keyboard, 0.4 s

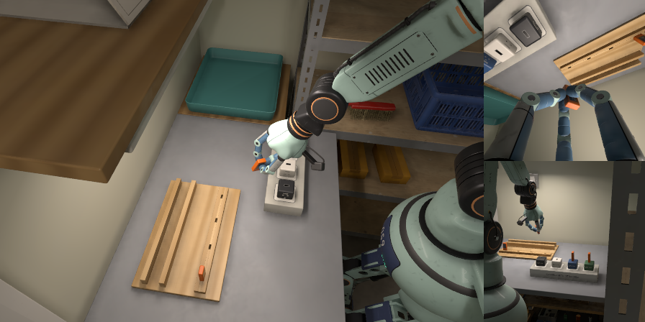R 65 591 502, -41 90 13, -85 -33 -42, 3, tips 0 -5 144, 11 5 145, -10 5 146. Base. Camera 1597, 1 76 65, 100 -2 0

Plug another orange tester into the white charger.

> d69 f22 w69 k10 e22 l16 x3 index -1 0 0
